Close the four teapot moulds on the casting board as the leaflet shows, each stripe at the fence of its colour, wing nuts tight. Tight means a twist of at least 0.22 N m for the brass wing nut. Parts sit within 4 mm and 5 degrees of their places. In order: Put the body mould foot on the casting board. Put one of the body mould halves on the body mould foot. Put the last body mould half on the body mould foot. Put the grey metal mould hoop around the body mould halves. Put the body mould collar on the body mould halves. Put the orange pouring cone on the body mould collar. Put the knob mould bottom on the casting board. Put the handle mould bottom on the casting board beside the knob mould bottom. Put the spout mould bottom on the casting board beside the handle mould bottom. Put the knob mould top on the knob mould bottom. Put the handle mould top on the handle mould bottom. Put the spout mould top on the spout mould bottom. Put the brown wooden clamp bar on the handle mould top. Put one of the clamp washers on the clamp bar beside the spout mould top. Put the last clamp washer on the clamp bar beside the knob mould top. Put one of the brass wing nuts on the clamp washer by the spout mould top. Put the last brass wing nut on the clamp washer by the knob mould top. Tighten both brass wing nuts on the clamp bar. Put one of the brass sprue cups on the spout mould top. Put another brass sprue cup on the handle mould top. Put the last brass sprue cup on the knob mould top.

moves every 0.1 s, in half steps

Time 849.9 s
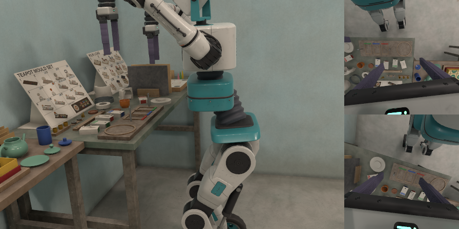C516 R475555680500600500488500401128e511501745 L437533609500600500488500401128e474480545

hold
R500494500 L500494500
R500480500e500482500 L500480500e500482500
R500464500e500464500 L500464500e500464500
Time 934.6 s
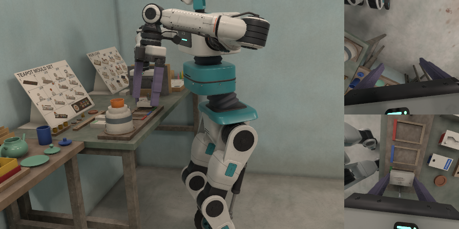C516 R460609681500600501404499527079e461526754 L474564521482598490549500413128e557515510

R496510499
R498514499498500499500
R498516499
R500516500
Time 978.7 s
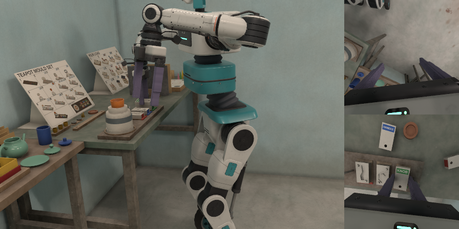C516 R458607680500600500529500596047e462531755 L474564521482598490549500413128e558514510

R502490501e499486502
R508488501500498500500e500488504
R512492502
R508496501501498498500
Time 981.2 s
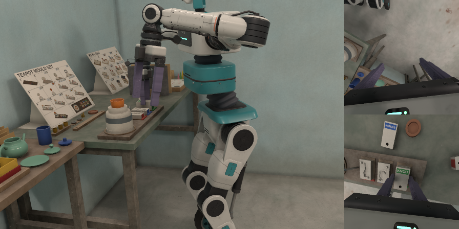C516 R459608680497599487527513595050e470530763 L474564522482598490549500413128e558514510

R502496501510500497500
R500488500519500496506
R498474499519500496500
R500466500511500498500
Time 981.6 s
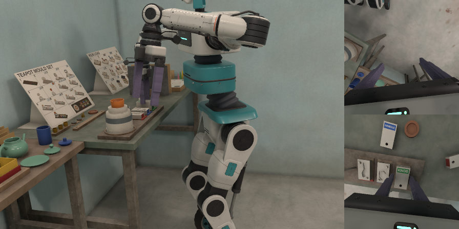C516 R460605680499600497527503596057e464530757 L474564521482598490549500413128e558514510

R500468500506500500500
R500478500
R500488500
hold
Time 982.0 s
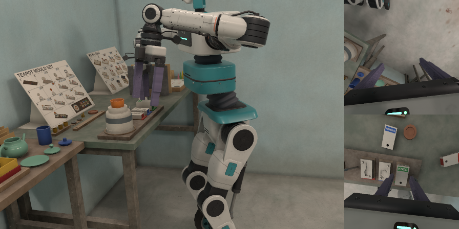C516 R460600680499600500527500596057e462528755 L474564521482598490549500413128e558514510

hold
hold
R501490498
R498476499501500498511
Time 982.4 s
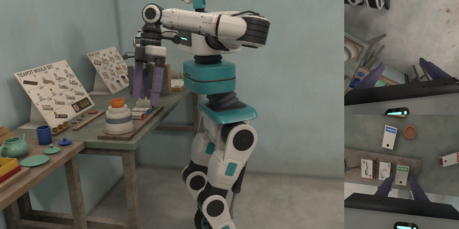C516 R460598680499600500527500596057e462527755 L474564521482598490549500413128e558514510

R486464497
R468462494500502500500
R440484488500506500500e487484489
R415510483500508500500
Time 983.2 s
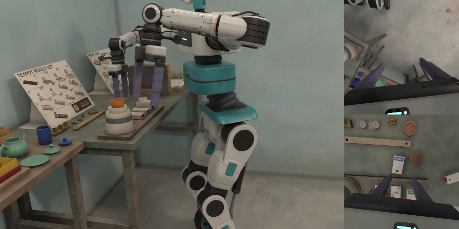C516 R429599674501600500536500593068e455526746 L474564521482598490549500413128e557514510

R437546487499506502500
R462554492
R484546498
R496532500
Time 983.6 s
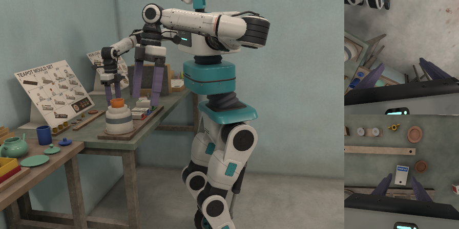C516 R422609673500600500538500593068e452531741 L474564521482598490549500413128e557514510

R500516500
hold
hold
hold
R500508500
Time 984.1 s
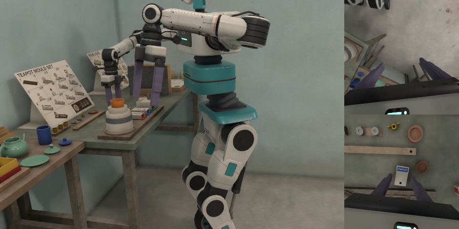C516 R422610673500600500538500593068e452532741 L474564521482598490549500413128e557514510

R500516500500502500500
R500526500
R500532500
R500530500
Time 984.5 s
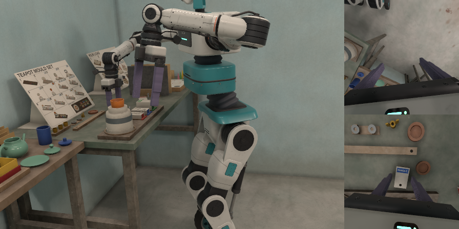C516 R422616673500600500539500592068e452534740 L474564521482598490549500413128e557514510

R500522500e498500495
Re499496497
hold
R500500500
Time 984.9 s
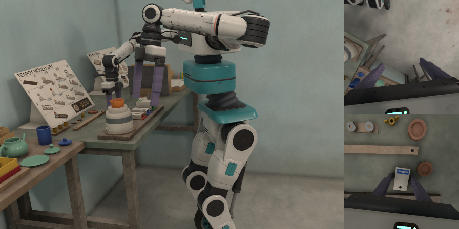C516 R422618673500600500539500592068e452534740 L474564521482598490549500413128e558514510

R500502500500500500460
R500500500500500500460
R500500500500500500460
hold
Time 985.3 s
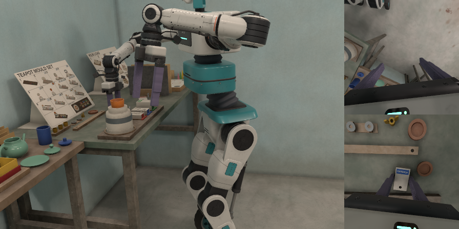C516 R422618673500600500539500592046e452534740 L474564521482598490549500413128e558514510

R500500500500500500460
R500500500500500500490
R500500500500500500490
R500500500500500500490
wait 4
R500488500
R500474500
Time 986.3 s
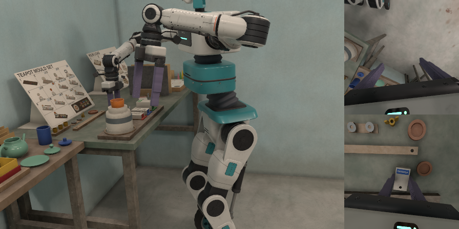C516 R422617673500600500539500592045e452534740 L474564521482598490549500413128e558514510

R501450498
R503430499
R515426495500498500500
R534436489500496500500
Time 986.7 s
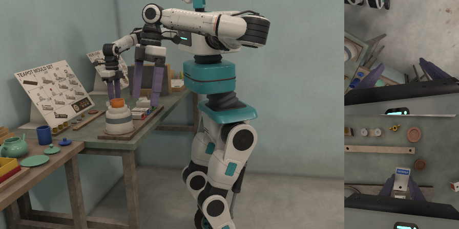C516 R424603672499600500538501593045e452529742 L474564521482598490549500413128e558514510

R563462481501494498500
R585488472501492498500
R595500470501490498500
R595502470500490500500e492502486
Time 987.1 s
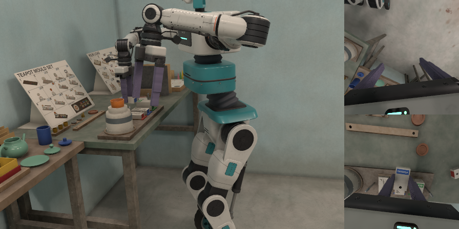C516 R442600666499600500532500595045e452528741 L474564521482598490549500413128e558514510

R585506474500492500500e490500481
R568510479501494498500
R537518486499496497500
R512522496
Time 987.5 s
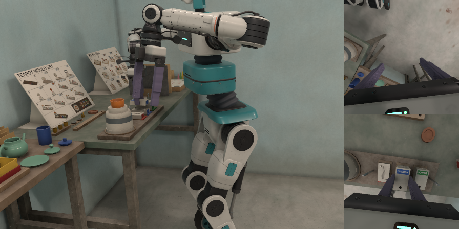C516 R454603663499600500528500596045e450529737 L474564521482598490549500413128e558514510

R502516501
hold
hold
hold
R498504499
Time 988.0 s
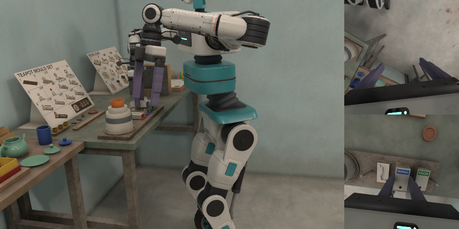C516 R454604663499600500528501596045e451530738 L474564521482598490549500413128e558514510

R498510499502498501500
R500514500
R500516500
R500516500
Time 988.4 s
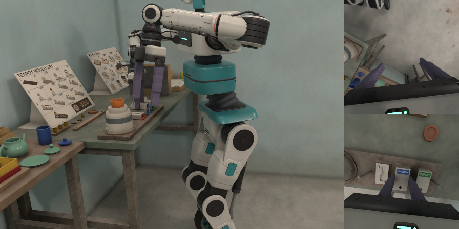C516 R454608663499600500527500596045e450532737 L474564521482598490549500413128e558514510

R500512500
hold
hold
R500502500500500500511
hold
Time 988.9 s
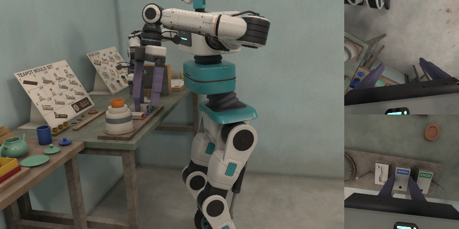C516 R454608663499600500527500596045e451532737 L474564521482598490549500413128e558514510

hold
hold
hold
hold
R500488500
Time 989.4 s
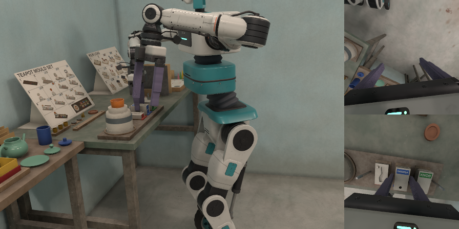C516 R454609663499600500527500596056e451532737 L474564521482598490549500413128e558514510

R499472502500500500540
R499452513500498500540
R498438527500496500540
R498438557500490500540
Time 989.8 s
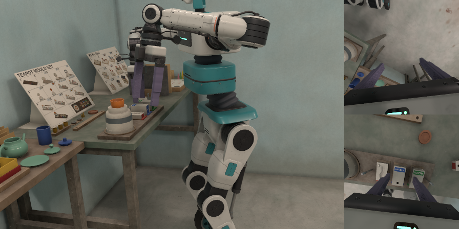C516 R454597667499600500525500597093e452528741 L474564521482598490549500413128e558514510

R497448580500486500520
R496474597501484498500
R495498603501484498500
R496512606501484498500
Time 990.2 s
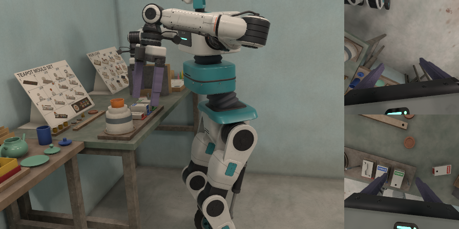C516 R453593688499600499513501599102e466524760 L474564521482598490549500413128e558514510

R496516606502482501500
R494518607502482501500
R496518607503482499500
R495516605503482499500
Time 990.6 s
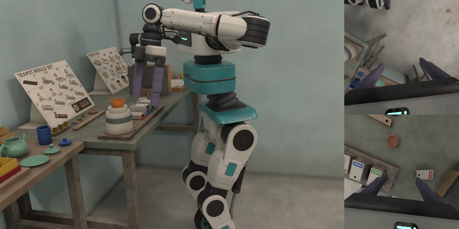C516 R452597712500600500499500600102e488524775 L474564521482598490549500413128e558514510

R495516605502482501500
R495520603500482500500
R497524599500484500500
R496538573502488501500
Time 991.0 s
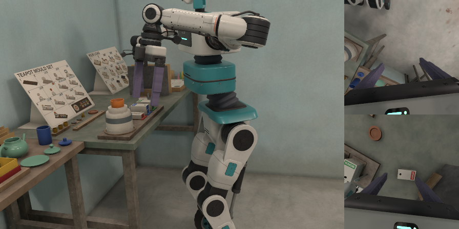C516 R451602733500600499487501599102e507521781 L474564522482598490549500413128e558514510

R498548544502492501500e514502503
R499544519e499506502
R500532504e494504500
R500518500e494502500
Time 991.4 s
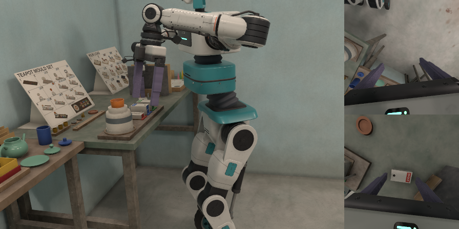C516 R451610737500600500484500599102e508521781 L474564521482598490549500413128e558514510

hold
hold
hold
R501506498
R501514498
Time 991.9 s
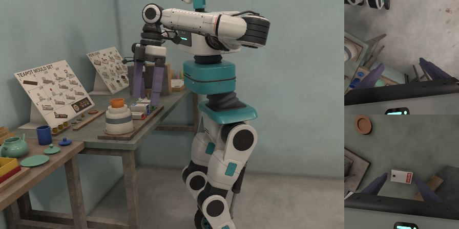C516 R451612737500600500484500599102e508522781 L474564521482598490549500413128e558514510

R501526498
R502532501
R502528501
R500520500
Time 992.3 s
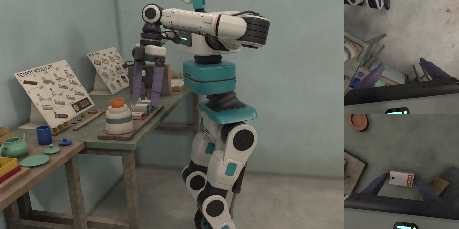C516 R451617737500600500484500599102e506522780 L474564521482598490549500413128e558514510

hold
hold
R500500500
R500500500500500500460
R500500500501500498460
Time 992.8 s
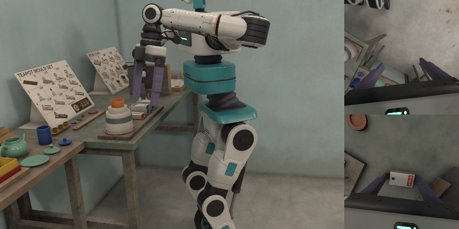C516 R451618737500600500485500599102e505522780 L474564521482598490549500413128e558514510

R500500500501500498460
hold
R500500500499500502460
R500500500499500502490
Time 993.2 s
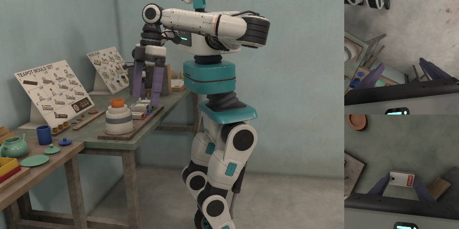C516 R451618737500600500485500599080e505522780 L474564521482598490549500413128e558514510

R500500500500500500490
R500500500501500498490
hold
hold
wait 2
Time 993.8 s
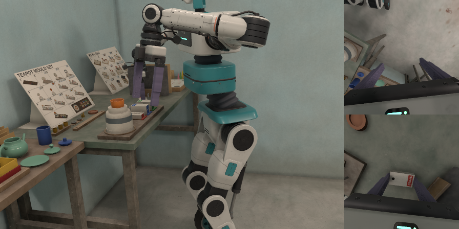C516 R451618737500600500485500599080e505522780 L474564521482598490549500413128e558514510

R500488500
R500472500
R501450498
R498430493500498500500
